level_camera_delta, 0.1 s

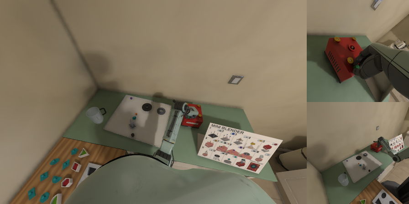R 299 748 476, 5 100 2, 94 -6 33, 7, tips 19 44 148, 31 72 150, 8 69 149, -14 52 67. Base. Head -29 49. Camera 893, 0 76 65, 100 0 0

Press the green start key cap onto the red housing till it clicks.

R501496499499500500493t501511497i499496499m500496499r500500500 B500500500
